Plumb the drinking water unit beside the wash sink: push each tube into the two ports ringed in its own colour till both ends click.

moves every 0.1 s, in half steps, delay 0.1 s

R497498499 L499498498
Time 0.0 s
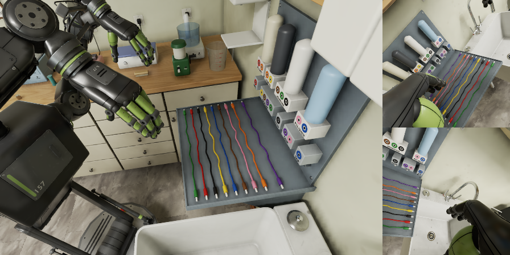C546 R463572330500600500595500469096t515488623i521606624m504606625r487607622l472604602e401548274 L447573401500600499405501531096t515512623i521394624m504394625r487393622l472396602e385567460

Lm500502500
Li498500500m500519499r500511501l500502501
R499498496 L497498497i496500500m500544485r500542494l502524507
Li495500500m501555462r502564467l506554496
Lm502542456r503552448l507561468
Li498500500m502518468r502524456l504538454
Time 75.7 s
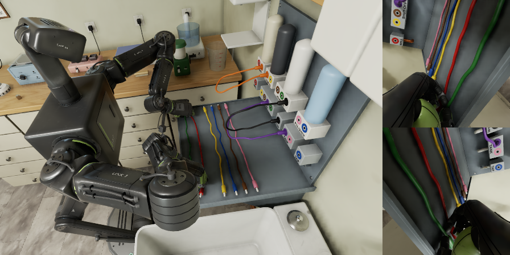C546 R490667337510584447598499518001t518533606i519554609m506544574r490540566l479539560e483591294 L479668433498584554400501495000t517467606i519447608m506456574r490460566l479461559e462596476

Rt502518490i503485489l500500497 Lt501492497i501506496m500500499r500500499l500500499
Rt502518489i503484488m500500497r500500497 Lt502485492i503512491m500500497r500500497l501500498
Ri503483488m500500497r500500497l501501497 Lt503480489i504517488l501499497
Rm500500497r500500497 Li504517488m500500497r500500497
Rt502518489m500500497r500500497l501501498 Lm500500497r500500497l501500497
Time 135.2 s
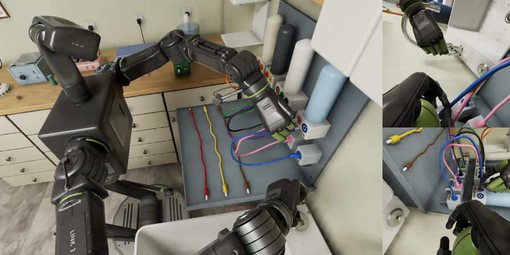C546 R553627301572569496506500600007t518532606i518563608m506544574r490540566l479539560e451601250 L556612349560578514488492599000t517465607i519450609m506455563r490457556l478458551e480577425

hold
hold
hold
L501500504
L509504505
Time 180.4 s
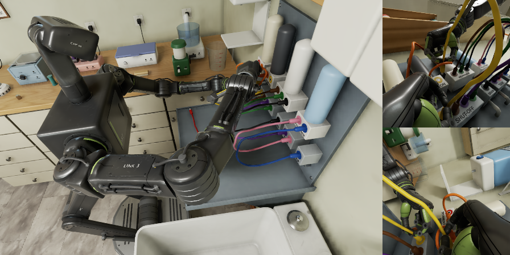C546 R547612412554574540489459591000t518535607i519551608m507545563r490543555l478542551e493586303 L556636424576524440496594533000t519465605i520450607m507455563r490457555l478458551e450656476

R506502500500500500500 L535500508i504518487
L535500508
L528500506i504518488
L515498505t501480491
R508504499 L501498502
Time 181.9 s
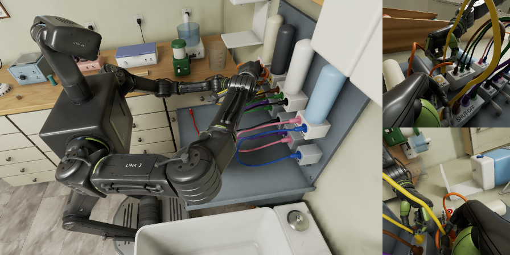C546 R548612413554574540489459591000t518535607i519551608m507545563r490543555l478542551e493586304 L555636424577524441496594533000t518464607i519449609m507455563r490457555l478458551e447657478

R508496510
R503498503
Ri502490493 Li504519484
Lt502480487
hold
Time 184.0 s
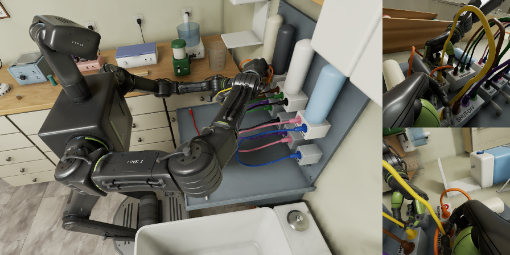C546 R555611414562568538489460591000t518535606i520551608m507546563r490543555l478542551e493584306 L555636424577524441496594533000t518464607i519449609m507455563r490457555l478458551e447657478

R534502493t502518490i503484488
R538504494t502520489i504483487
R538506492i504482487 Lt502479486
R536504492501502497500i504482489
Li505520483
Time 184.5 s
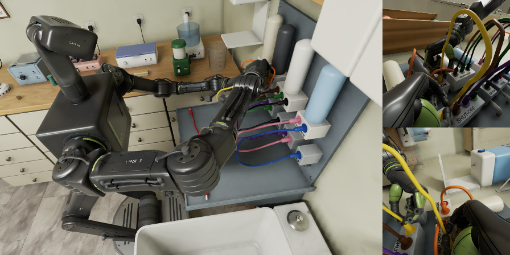C546 R557611414564567537489460591000t518536604i520551605m507546563r490543555l478542551e495587308 L554635424577524441496594533000t518464607i519449609m507455563r490457555l478458551e448657477

R520502492
R508500493
R495498493e490470495
R485496495i504482488e487462499
R483498496t502520489e491476499
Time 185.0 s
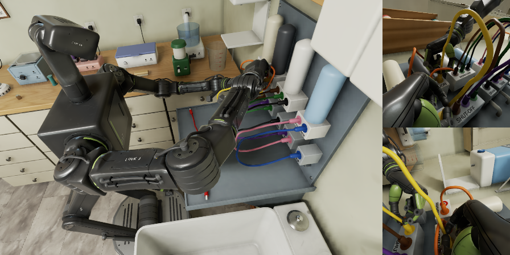C546 R556611414566566537489460591000t518536606i519551607m507546563r490543555l478542551e492580307 L555636424577524441496594533000t518464607i519449609m507455563r490457555l478458551e448657478

Ri504482486e499498498 Lt502480487i504519484
Rt502518489i504483487 Lt502485491i504515488m500500499
Rt503520487i505481485
Rr500500501 Lt502484491
Rt502515491i503488490m499500502r500499502l500499501 Lt501488493i502510491m500500502r500501502l500501501
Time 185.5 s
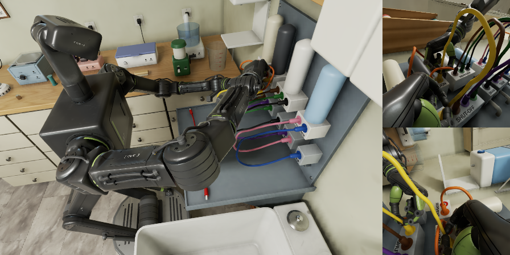C546 R555611414566566537489460591000t518536607i519551608m507545563r490543556l478542551e492580306 L555636424577524441496594533000t518464607i519449609m507455562r490457556l478458551e447657478

R488496496t501504496i501501496m499498507r500499504l501499503 L492498497t500497497i500498497m500501507r500502506l501501503
Rt500497499i499510499m500499507r500498508l501498507 Lt500503499i499490499m500501511r500502509l501502507
R486496497t500495500i499511500r500498506l500499505 L488494498t500504499i498489499l500502505
R480488497i498510501m500500502l500499503 L484490502t500505500i498490500m500501504l500501502
R476480494t500495501i499504501m500499505r499500504l500500502 L480490508t500503500i499496500m499500502r500500502l500500502
R467478487t500496500r499500505l500500502e489484483 L465490516t500501500
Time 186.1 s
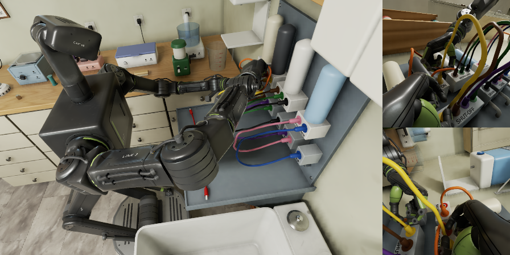C546 R553610413566566537489460591006t517533606i518563608m506544570r490540563l478539557e490576306 L552635425577524441496594533007t517468606i518437608m507457573r490459564l478461557e445657480

R454480477i500499500m500500502r500500505l500500503e488494464 L448494521503500501500i500501500
R440490463499504503500m500500501r500500504l501500503e493522445 L430508513508508503500t500499500m500500501l500500501
R433500449496512506500i500499500e492536436 L420522504516514507500i500501500l500500501
R428508436495520509500t500498501r500500501e487530439 L420528499521512511500
R423512431495524509500t500501501r500500498l500500499e480516443 L423530502526508511500
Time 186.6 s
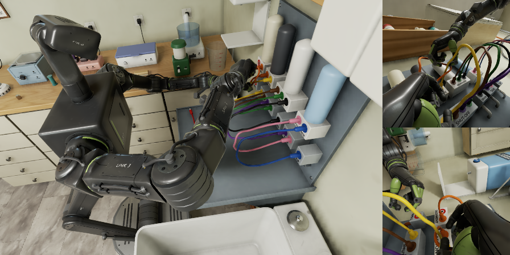C546 R539607404566568532496461592008t517530606i518563608m507543574r490540570l479539561e487581291 L536638428572532439495591541006t517468606i518437608m506457574r490459566l478461559e430653492

R425516431493528509500t500502500 L431526504531502507500
R430520431492530512500 L439522505535494506500
R439522432492532512500r500500498 L448518503536490505500
R444522434492532512500 L452514504535488506500
R456520442492526512500 L460512501530486505500
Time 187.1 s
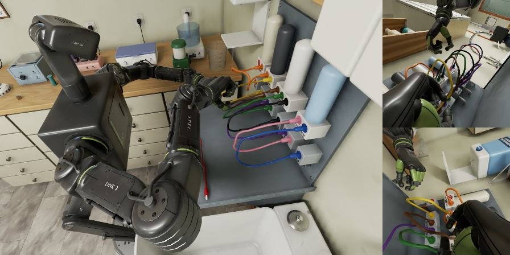C546 R520613383565576507528468591006t517532606i518563608m507543574r490540567l479539560e481581280 L518645430571556457485572568006t517468606i518437608m506457574r490459566l478460559e417634505

R468518450491522510500 L466510501524486506500
R473518455493522509500e486484492 L470508501521488505500
R480514465495518509500 L478504500515490505500
R489510477496512506500 L488500498509492505500
R495508483497508503500 L494502500506492504500
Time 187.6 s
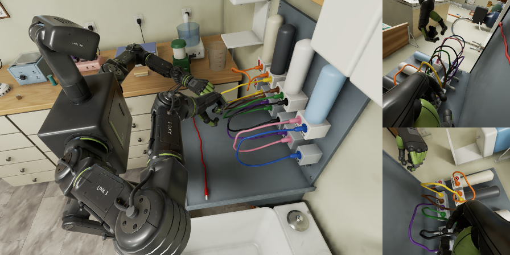C546 R514618372559580492545475586006t517532606i518563608m507543574r490540566l479539559e478579277 L511648431572565475474558577006t517468606i518437608m506457574r490459566l478460559e415616510

R497508482497508503500 L494502500505492502500
R497508482497508503500 L494504500504494505500
R495506483499508503500 L494502502504494505500
R497506482499508503500 L494502500506492504500
R497508482497508503500 L494502502506492504500
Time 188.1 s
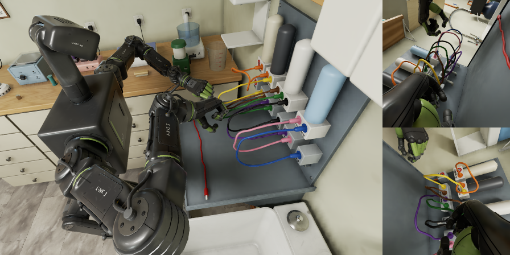C546 R513620368556582487551478583006t517532606i518563608m507543574r490540566l479539559e478579276 L510648432572567482467555577006t517468606i518437608m506457574r490459566l478460559e416608510

R500522472496514506500e500502500 L503504503509484507500e522462496
R501536459495522509500e501506497 L512506504513474512500
R500544451493526509500e504510499 L516506507516468513500e545468489
R500548451493528509500e504512500 L513506506514466514500e547488488
R495548455493526509500e507512502 L505506502514466514500e548492485
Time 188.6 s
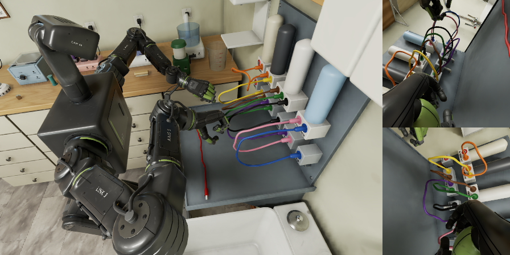C546 R513630356546584472569487571006t517532606i518563608m507543574r490540566l479539559e478581276 L513651435565575507444542571006t517468606i518437608m506457574r490459566l478460559e426601508

R489548457493526509500 L499502503515466511500
R490548459495526509500 L493502503515466511500
R489548461495524509500 L488502503513464512500
R489546461493524509500 L486502501514466514500
R488546464493524509500 L483504500516466513500
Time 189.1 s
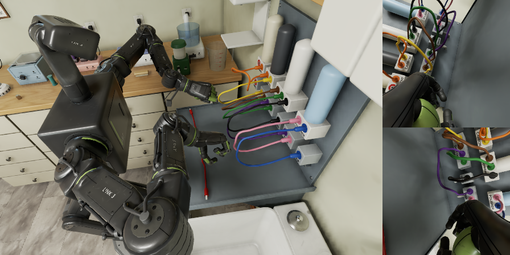C546 R511644345530586458584497554006t517532606i518563608m507543574r490540566l479539559e480586276 L511652437549580535420525554006t517468606i518437608m506457574r490459566l478460559e442595501

R488544468493524509500e512504515 L481504501514466514500e569470451
R486542471494524507500e512498519 L479506502515466516500
R482534475494522507500 L475508501513466516500
R478530483495520509500 L470510499509468518500
R476524488495520509500 L460512501505468517500e542482453
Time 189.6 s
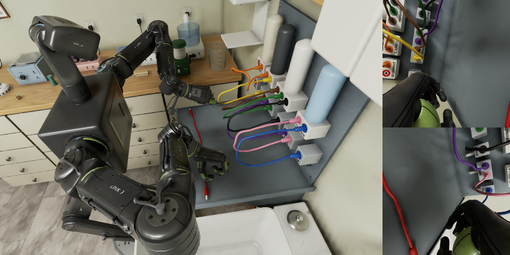C546 R507654338515585449593505536006t517532606i518563608m507543574r490540566l479539559e484588280 L505654437525580554405509531006t517468606i518437608m506457574r490459566l478460559e458590489

R468520491494520507500 L451512500502466516500
R464514495495516504500 L441512497500468515500
R463510498498512505500 L434514496497472514500
R470506499498510505500e510498520 L441512497495478510500e515500483
R477504501497506503500e508488520 L458510497495482509500e509482484
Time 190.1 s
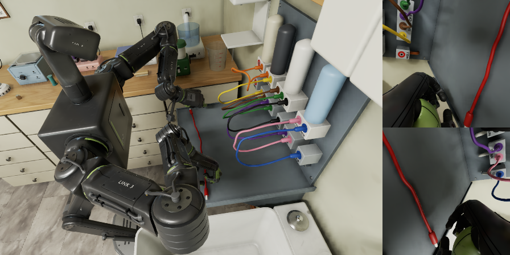C546 R498659336502584445597512521006t517532606i518563608m507543574r490540566l479539559e488590286 L489658437497582557400494503006t517468606i518437608m506457574r490459566l478460559e465589481

R483500500498504501500e505484517 L474506499496486506500e504484488
R489500500e503486512 L485504500498492505500
R494498502e501490508 L491500499499496503500
hold
hold
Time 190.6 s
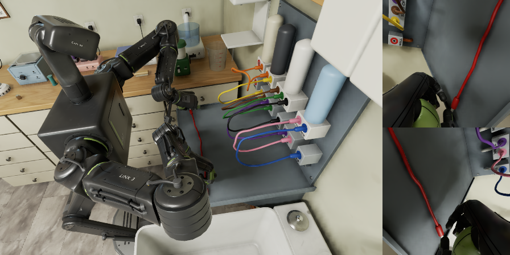C546 R495660336500583444597513519006t517532606i518563608m507543574r490540566l479539559e488587289 L483660436489583554401490494006t517468606i518437608m506457574r490459566l478460559e466587479

R497498499
R497500499500502500500 L500500500
R505508502502508493500 L505510496500494494500e512498482
R516520507502516484500e518508534 L512522493501484487500e528496461
R517528506502518482500e520502546 L514526492500484485500e528506461
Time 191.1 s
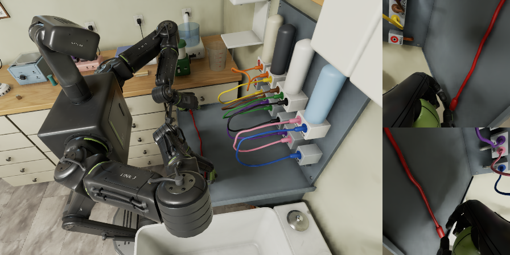C546 R497662337501583445599507513006t517532606i518563608m507543574r490540566l479539559e490588292 L485663435490584554401495489006t517468606i518437608m506457574r490459566l478460559e469587475

R512528504501514487500e515504539 L510526494500488489500e522518474
R503522503 L503522497500494494500e515518483
R499514503501502497500 L499516498501498497500
R497508499
L498500501
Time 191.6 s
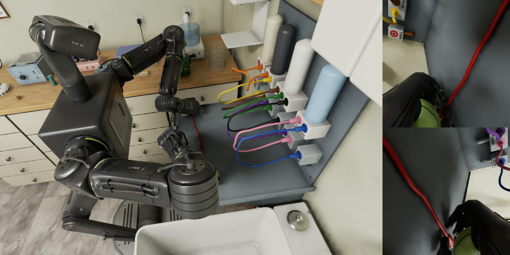C546 R499667337503584445600500506006t517532606i518562608m507543574r490540566l479539559e493590298 L486668435491584554401500483006t517468606i518437608m506457574r490459566l478460559e473590471

hold
hold
Rt500503500i500497500 L499500498t500497500i500504500
R498502501t500504500i500495500 L499502498t500496500i501505500
Rt500504500 L497502499i501505500
R496504500t500503500i500496500 Lt500497500i501505500
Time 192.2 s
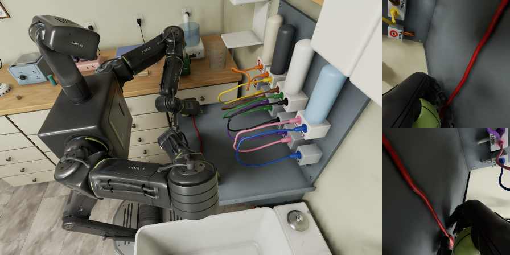C546 R499668338503584445600500506002t517534606i518559607m507543574r490540566l479539559e493590298 L487668435491584554401501483002t517465606i518440608m506457574r490459566l478460559e473591471

Ri500496501 Li500505500
Ri500496501 Li500505500
Rt500496500i500496501 Lt500503500i500504500
Ri500496500 Li500505500
Ri500496500
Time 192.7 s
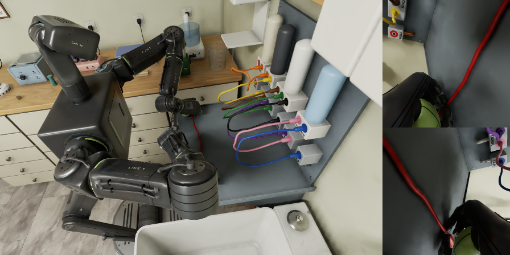C546 R499668338503584446600500506000t517535606i519555607m507543574r490540566l479539559e493590298 L487668435491584554401501483000t517465606i519445608m506457574r490459566l478460559e473590471

Ri500496500 Li501504500
Li501504499
Ri500497500 Li501504499
Ri500497500 Li500504499
Rt501503499i501498500 Li500504499
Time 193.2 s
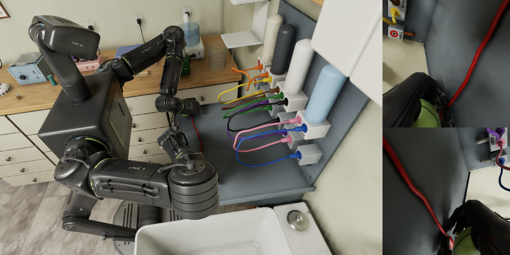C546 R499668338503584446600500506000t517532606i519552607m507543574r490540566l479539559e493590298 L487668435491584554401501483000t518467606i519448608m506457574r490459566l478460559e473590471

Rt502511495i502492495m500500497r500500497l500500498 Lt500499500i500501500
Rt502518491i503486491 Lt501491496i502507496m500500498r500500499l501500499
R496500500t502519489i503484489m500500497r500500497l501500497 L496502501t502484492i503513491m500500497r500500497l501500497
Rm500500497r500500497 L496502500t502480488i503517487m500500497
R497500499m500500497r500500497l501501498 Lt501481489i500516489m500500497r500500497
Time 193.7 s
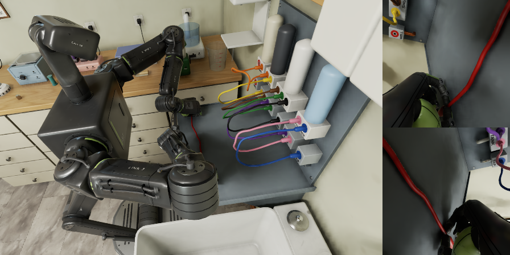C546 R499668338503584446600500506000t517536606i520551607m507543571r490540563l479539557e493590298 L487668435491584554401501483000t519465606i521450607m506457572r490459564l479460557e473590471

Rt503518489i504483488m500500497r500500497l501500498 L498500501500500500500t501483490m500500497r500500497l500500498
Rm500500497r500500497l500500498 Lt501486493i503513492m500500497l500500498
Rm500500497l500500498 Lt501484491i503515490m500500497r500500497l500499498
Rt503519489m500500497r500501497l500500498 Lt502481489i504517487m500500497r500500497l500499498
Rm500500497l500501498 Lm500500497l500499498
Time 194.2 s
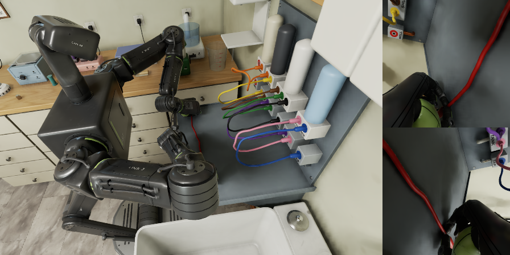C546 R499668338503584446600500506000t517536606i519551607m507543566r490540559l479540553e493590298 L487668435491584554401500483000t518464606i519450607m506456567r490459559l479460554e473590471

Rr500501498l500501498 Lm500500497r500499498l500499498
Rm500501498r500501499 Lm500500497l500499498
Rr500501499l500501499 Lm500499498r499499498
Rm500501499 Lr499499499
R497492497r499501499 L497492499m500499499
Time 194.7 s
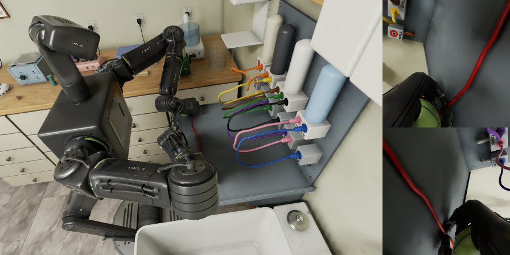C546 R499668338503584446600500506000t517536606i519551607m507544563r490541557l478541551e493590298 L487668435491584554401500483000t518464606i519450607m506456563r490458556l478458551e473590471

R495480498r499501499 L496480500r500498499
R495460498t502516491i503485490m500501499 L498458501t501483491i503515489l500500499e487468505
R495442498t501512494i502489493r500501499l500501499e482452488 L503442501500502500500t501488494i503511493m500499499e477438501
R508444503502492499500t501509495i502491495e477448485 L522448502503512497500t501491495i502509494e474438504
R523458510503482497500 L545466504506526493500
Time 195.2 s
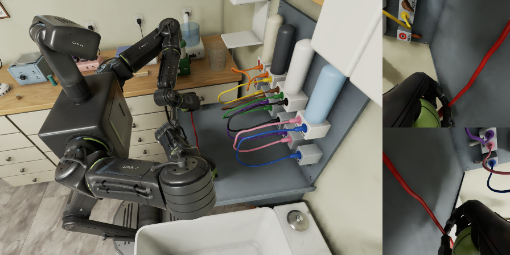C546 R500656338506584446599500510000t517535606i519551607m507545562r490543555l478542550e489581295 L490657435496583555401502490000t518464606i519450608m506454562r490456556l478458550e469580472

R532474515503474497500t501510495 L551480504506534493500e476494531
R531482518501472497500 L547488505506536493500t501489495i502510494m500501501
R523486519500470496500 L538492504504538494500t501487493i503512492
R517484521502468495500l501499501 L529492503503540492500t501485492i503513490
R511480522502468495500 L523490504502540493500t502483491i504515489e458518553
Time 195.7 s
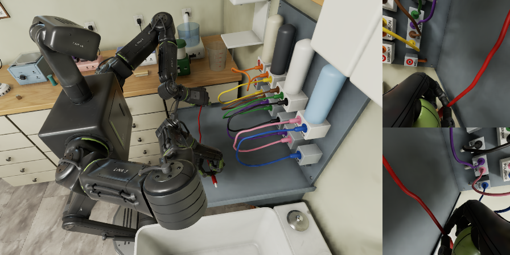C546 R507652343521584450594497534000t517535606i519551608m507545562r490543555l478542550e485578289 L502655436519580557403507521000t518464606i519450608m506455563r490456556l478458550e461579481

R508474525502470495500 L521490505500538494500t502482489i504516487e451540567
R507466534503472497500 L520492507494538491500t502480488i504518486e437556574
R504456543503472497500m500500501 L517494510492538490500e424554575
R501448551503472497500 L514492514491538488500e417548563
R497444557503474497500 L510492513489536489500e409550559
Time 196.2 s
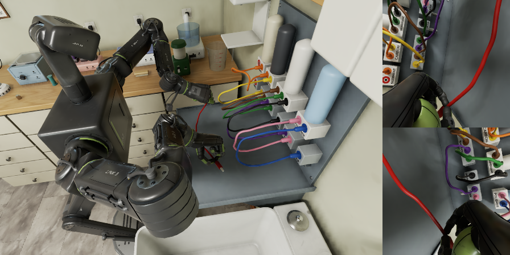C546 R510641355537584461579493560000t517535607i519551608m507545563r490543556l478542551e482573287 L509653439545579540419517556000t518464606i519449608m506455563r490456556l478458550e444591500

R494440561502474495500 L506494515487536490500e404550551
R490438562500474496500 L506494515487536488500
R489438565501474497500 L501494513486534486500
R487436565503474497500e490466523 L495496510485534489500
R490436566503472497500e490470523 L489496511485534489500
